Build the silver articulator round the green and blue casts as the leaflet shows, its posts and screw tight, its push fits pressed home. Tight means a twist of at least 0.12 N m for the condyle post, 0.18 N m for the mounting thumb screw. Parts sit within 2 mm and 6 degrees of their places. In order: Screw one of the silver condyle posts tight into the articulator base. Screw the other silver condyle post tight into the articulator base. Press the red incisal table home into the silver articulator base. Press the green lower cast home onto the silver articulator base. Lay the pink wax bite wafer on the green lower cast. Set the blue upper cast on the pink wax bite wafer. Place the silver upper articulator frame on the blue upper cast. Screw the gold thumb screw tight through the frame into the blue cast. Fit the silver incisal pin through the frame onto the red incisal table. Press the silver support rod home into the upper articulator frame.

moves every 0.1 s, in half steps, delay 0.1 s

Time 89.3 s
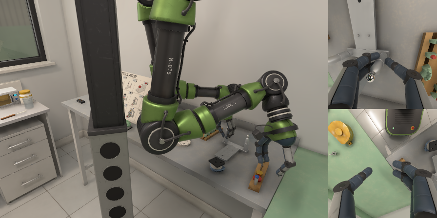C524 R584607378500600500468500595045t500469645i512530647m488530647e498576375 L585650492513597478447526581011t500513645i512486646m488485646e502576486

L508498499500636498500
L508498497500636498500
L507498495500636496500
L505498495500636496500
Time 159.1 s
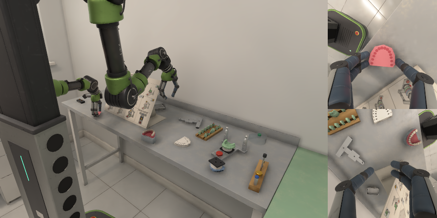C524 R510609529500600499414500449037t500473645i512526647m488526647e462577444 L392657573500600497506503600056t500537646i512465647m488464647e358577481

Lt500497499i500501499m500502499
Lt500493499i500503499m500504499
Lt500492499
Li500504499m500504500
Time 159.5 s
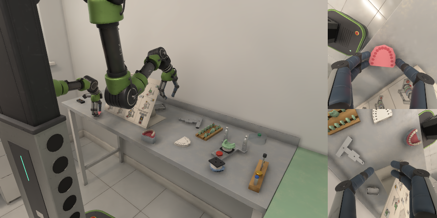C524 R510609529500600499414500449037t500473645i512526647m488526647e462577444 L392657573500600497506503600055t500537645i512466647m488464646e358577481

Lt500494499m500505500
Li500505499
hold
hold
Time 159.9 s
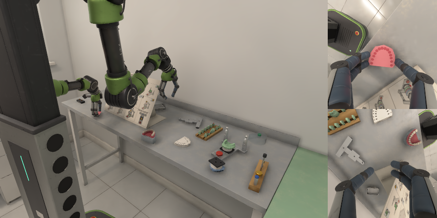C524 R510609529500600499414500449037t500473645i512526647m488526647e462577444 L392657573500600497506503600053t500535645i512466647m488464647e358577481

L500496498
L500492498
L500486498
L500478498
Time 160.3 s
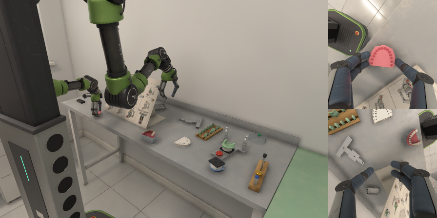C524 R510609529500600499414500449037t500473645i512526647m488526647e462577444 L392656573500600497506503600053t500536645i512466646m488464647e358577480

L498466498
L500450498
L499430494500494500500
L502412486500488500500
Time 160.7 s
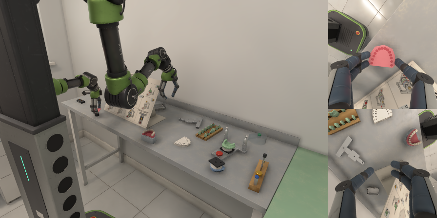C524 R510609529500600499414500449037t500473645i512526647m488526647e462577444 L392649573500600498506502600053t500536645i512466646m488464647e357577479

L505394473500476500500
L507382461500464500500
L510380452500456500500
L510386450500454502500
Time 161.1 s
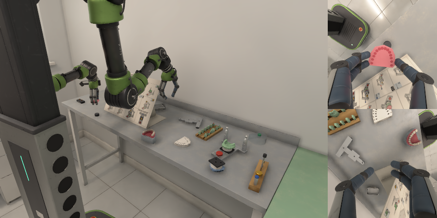C524 R510609529500600499414500449037t500473645i512526647m488526647e462577444 L393631569501600498490502599053t500536645i512466646m488464647e355577476

L509410461500462502500
L507438473498472500500
L502466484498484500500
hold
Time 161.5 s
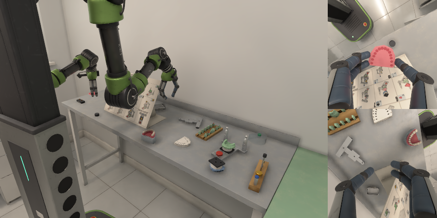C524 R510609529500600499414500449037t500473645i512526647m488526647e462577444 L395616562501600498469502595053t500536645i512466646m488464647e353577475

hold
hold
hold
L500500498 B500498498
B501493490
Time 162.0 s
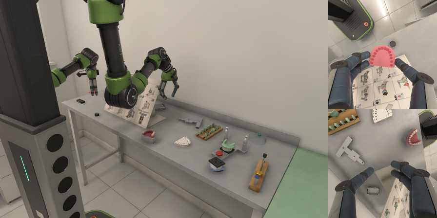C524 R510609529500600499414500449037t500473645i512526647m488526647e462577444 L395615562500600498467502594053t500536645i512466646m488464647e353577476

B503487479
B504479467
B504472457
B504466448
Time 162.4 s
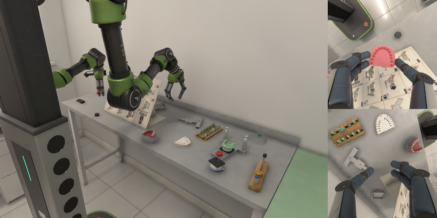C524 R522609518501600499411500455037t500473645i512526647m488526647e467577438 L410616560501600498474502597053t500536645i512466646m488464647e361577477

B505461440
B505457433
B505454428
B505451424
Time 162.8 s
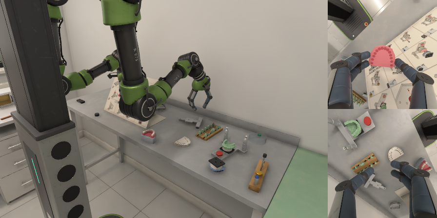C524 R551609487500600499404500473037t500473645i512526647m488526647e480577420 L448615548500600498493502600053t500536645i512466646m488464647e382577476

B506450422
B506449421
B506450422
B505452425
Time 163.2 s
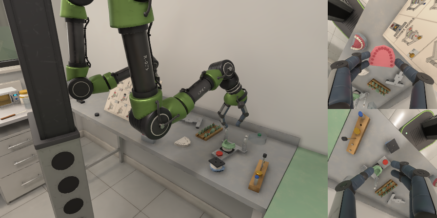C524 R577609440500600499400500496037t500473645i512526647m488526647e493577392 L492615524499600498516502599053t500536645i512466646m488464647e411577470

B505455430
B505459436
B505464444
B504470452
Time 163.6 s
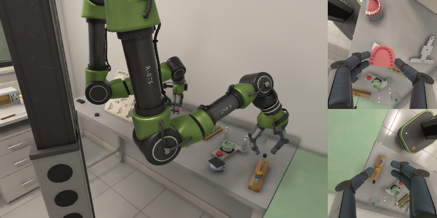C524 R590609396500600500401500516037t500473645i512526647m488526647e498577365 L524615495499600498536502593053t500536645i512466646m488464647e434577458

B503476462
B503482473
B502489484
hold
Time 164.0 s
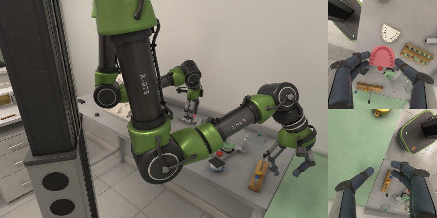C524 R593609372500600500404500527037t500473645i512526647m488526647e498577350 L538615478499600499546502589053t500536645i512466646m488464647e446577450

hold
hold
hold
hold
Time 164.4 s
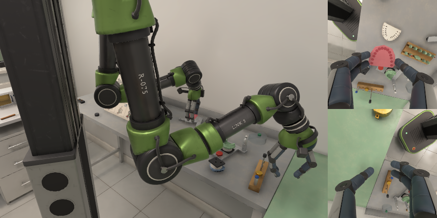C524 R593609372500600499404500527037t500473645i512526647m488526647e498577348 L538615478499600498546502589053t500536645i512466646m488464647e447577449

hold
hold
hold
hold
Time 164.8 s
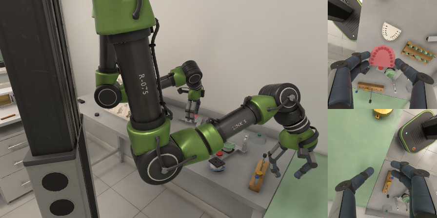C524 R593609372500600499404500527037t500473645i512526647m488526647e498577349 L539615478499600498546502589053t500536645i512466646m488464647e447577449

L510502499500492500500
L526506495500480500500
L551512492500464500500
L571520487500448500500
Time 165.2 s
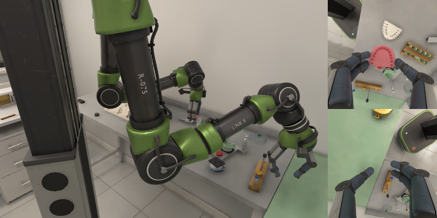C524 R593609372500600499404500527037t500473645i512526647m488526647e498577348 L541616478499600498540502592053t500536645i512466646m488464647e450577450

L593526485502434500500
L605528481502424500500
L610528481500420498500
L611528483500418498500
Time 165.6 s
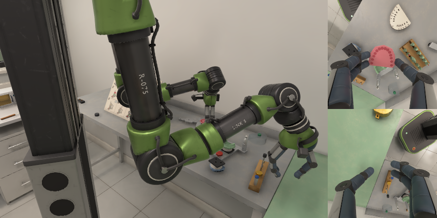C524 R593609372500600499404500527037t500473645i512526647m488526647e499577348 L558621475500600498500502600053t500536645i512466646m488464647e469577452

L609530483500420498500
L605530483500422498500
L591528485500434498500
L571524489500446500500
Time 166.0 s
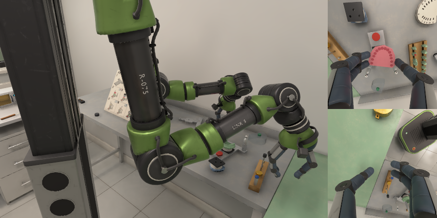C524 R593609372500600499404500527037t500473645i512526647m488526647e498577348 L577627472501600498454502589053t500536645i512466646m488464647e495571453

L543518493500466500500
L522512495498480500500
hold
hold
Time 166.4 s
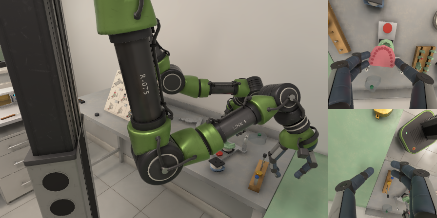C524 R593609372500600499404500527037t500473645i512526647m488526647e498577348 L585630471501600498436502577053t500536645i512466646m488464647e509563454

L498500500500500498500
hold
hold
L495502505
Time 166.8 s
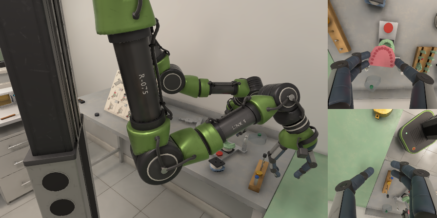C524 R593609372500600499404500527037t500473645i512526647m488526647e498577348 L585630471502600498436503577053t500536645i512466646m488464647e510563454

L491506509
L488520514500498500500
L488532514
L491548509
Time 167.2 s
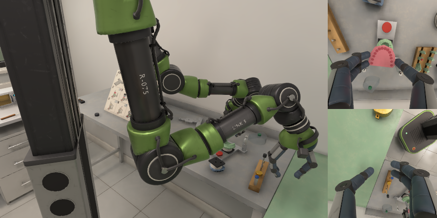C524 R593609372500600499404500527037t500473645i512526647m488526647e498577348 L584633472502600498436503577053t500536645i512466646m488464647e509563454

L494554503
L498554500
L498546500
L498532500
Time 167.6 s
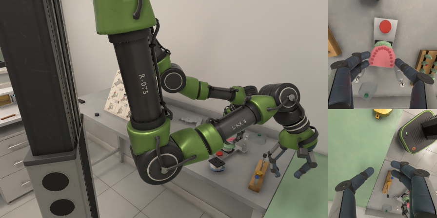C524 R593609372500600499404500527037t500473645i512526647m488526647e498577348 L584642473502600498435503576053t500536645i512466646m488464647e511562455

L498518500
hold
L498502498
hold
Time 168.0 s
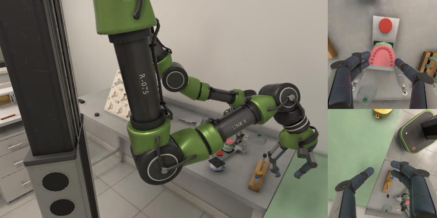C524 R593609372500600499404500527037t500473645i512526647m488526647e498577348 L584646473502600498435503576053t500536645i512466646m488464647e512561455

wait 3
L496500500500498498500
hold
L496504500
L498504500
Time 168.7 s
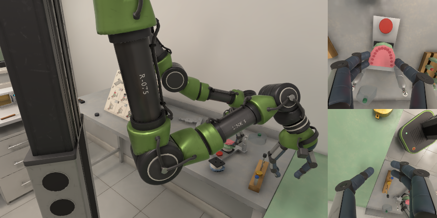C524 R593609372500600499404500527037t500473645i512526647m488526647e498577348 L584646473502600498435503576053t500536645i512466646m488464647e512562455

L498504500
hold
L498500498
hold
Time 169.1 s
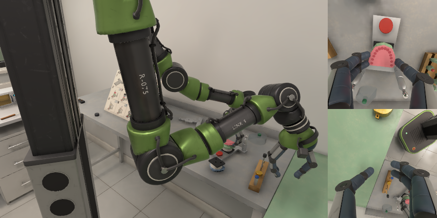C524 R593609372500600499404500527037t500473645i512526647m488526647e498577348 L584647473503600498435503576053t500536645i512466646m488464647e512561455

hold
Lt500498500i500502500m500503500
Lt500501500i500501500m500501500
Lt500502500i500498500m500498500
Lt500502500i500497500m500497500
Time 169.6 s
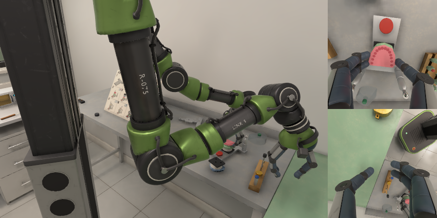C524 R593609372500600499404500527037t500473645i512526647m488526647e498577348 L584647473503600498435503576055t500537645i512466647m488464647e512561455

Lt500503500i500495500m500495500
Lt500505500i500493500m500494500
Lm500497500
hold
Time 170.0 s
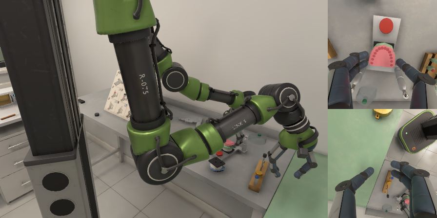C524 R593609372500600499404500527037t500473645i512526647m488526647e498577348 L584647473503600498435503576064t500541645i512460647m488459647e512561455

hold
L498490500t500501500
L498478500
L498462500
L498448500
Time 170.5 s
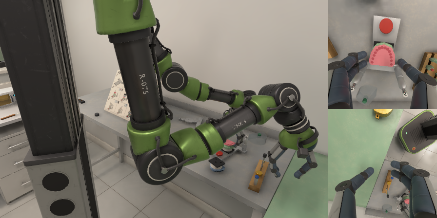C524 R593609372500600499404500527037t500473645i512526647m488526647e498577348 L584646473503600498435503576067t500543645i512458647m488458647e512562455

L496436498500502500500
L493432495500506500500
L490440487502518500500
L483456480502532502500
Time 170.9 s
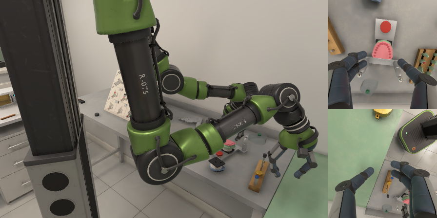C524 R593609372500600499404500527037t500473645i512526647m488526647e498577348 L584636473503600498436504577068t500543645i512458647m488458647e508564455

L476476467502548502500
L469492457502562502500
L464504450502572500500
L464508448502578500500
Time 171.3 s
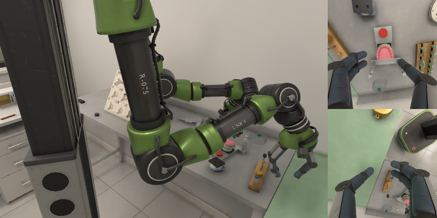C524 R593609372500600499404500527037t500473645i512526647m488526647e498577348 L580630468502600498458502591068t500543645i512458647m488458647e500568452

L461510446500580500500
L461512446500580500500
L461512446500580500500
L463512446500580500500
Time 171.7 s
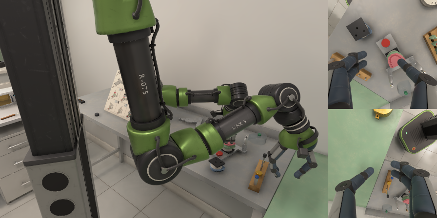C524 R593609372500600499404500527037t500473645i512526647m488526647e498577348 L574632458501600498504502600068t500543645i512458647m488458647e487574449

L463512446500578500500
L463512446500578500500
L463514446498578500500
L464514450498574500500
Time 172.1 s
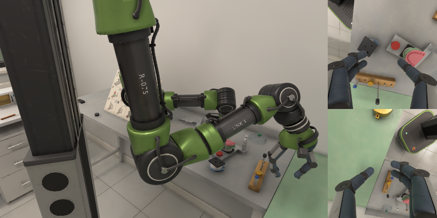C524 R593609372500600499404500527037t500473645i512526647m488526647e498577348 L568634449499600499551501586068t500543645i512458647m488458647e474576449

L469516457498562500500
L476516467498548500500
L485514478498532500500
L491510489498518500500
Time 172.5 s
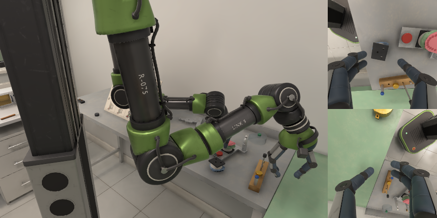C524 R593609372500600499404500527037t500473645i512526647m488526647e498577348 L563637441498600499580502560068t500543645i512458647m488458647e465577450

hold
L496502498
hold
hold
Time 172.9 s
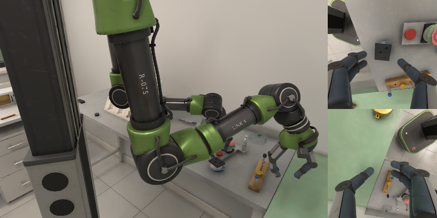C524 R593609372500600499404500527037t500473645i512526647m488526647e498577348 L562639439498600498585503553068t500543645i512458647m488458647e464577450

hold
L498508500
L498520500
L498536500502500500500
L498548498
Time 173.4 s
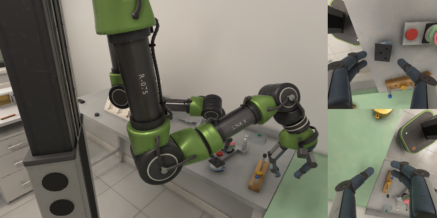C524 R593609372500600499404500527037t500473645i512526647m488526647e498577348 L562641439498600498585503553068t500543645i512458647m488458647e464577450

L498552498
L498548500
L498534500
L498522500
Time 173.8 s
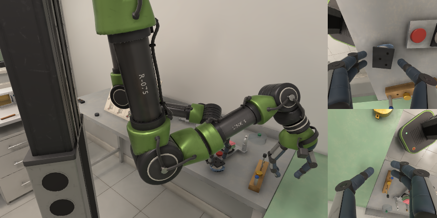C524 R593609372500600499404500527037t500473645i512526647m488526647e498577348 L562650439498600499585503553068t500543645i512458647m488458647e465577450

hold
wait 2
Lt500496500i500504500m500504500
Lt500495500i500505500m500505500
Lt500495500i500505500m500505500
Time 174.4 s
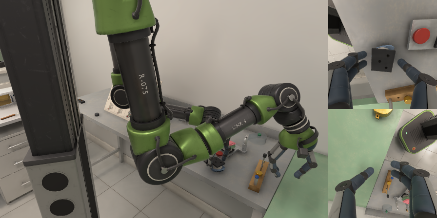C524 R593609372500600499404500527037t500473645i512526647m488526647e498577348 L562652439498600499585502553067t500543645i512458647m488459647e465577450

Lt500495500i500505500m500505500
Lt500495500i500505500m500505500
Lt500495500i500505500m500505500
Lt500495500i500505500m500505500
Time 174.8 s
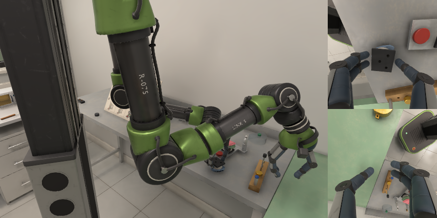C524 R593609372500600499404500527037t500473645i512526647m488526647e498577348 L562652439498600499585502553055t500536645i512464647m488465647e465577450

Lt500495500i500505500m500505500
Lt500495500i500505500m500505500
Lt500501500i500505500m500506500
Lt500497499i500502499m500503499
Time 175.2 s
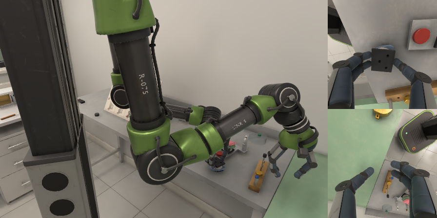C524 R593609372500600499404500527037t500473645i512526647m488526647e498577348 L562652439498600499585502553045t500532646i512469647m488469647e465577450

Lt500490497i500507498m500508498
Lt500482495i500511497m500511497
Lt500481495i500512497m500513497
Li500513497
Lm500514496
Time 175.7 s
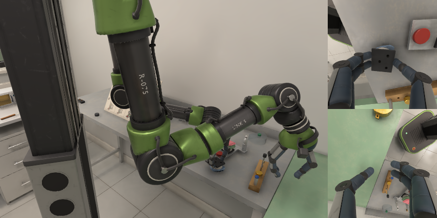C524 R593609372500600499404500527037t500473645i512526647m488526647e498577348 L562652439498600499585502553042t500530645i512470646m488471647e465577450

hold
hold
L498496500
L498492500
L498488500
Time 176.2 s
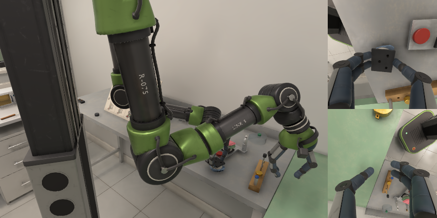C524 R593609372500600499404500527037t500473645i512526647m488526647e498577348 L562652439498600499585502553042t500530645i512470646m488471646e465577450

L498480500
L500468498
L500456500
L500442500
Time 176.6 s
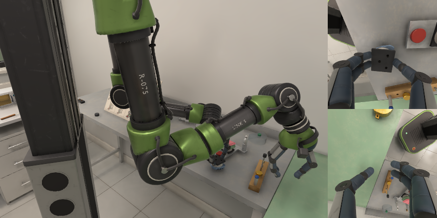C524 R593609372500600499404500527037t500473645i512526647m488526647e498577348 L562648439498600499585502553042t500530645i512470646m488471646e465577450

L501434506
L511434521500498500500
L525440543500496500500
L545452569500492500500
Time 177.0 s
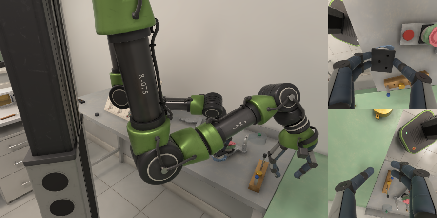C524 R593609372500600499404500527037t500473645i512526647m488526647e498577348 L563637441498600499584502554042t500530645i512470646m488471646e464577450

L559462592500490500500
L567472609500488500500
L570476612500486500500
L561484601500488500500
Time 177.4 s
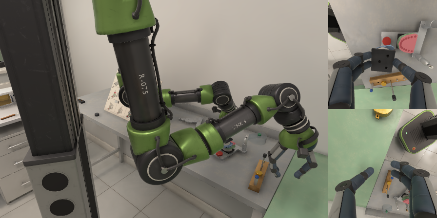C524 R593609372500600499404500527037t500473645i512526647m488526647e498577348 L573631457498600498581503559042t500530645i512470646m488471646e472577450

L548490581502490500500
L531498553
L518500530
hold
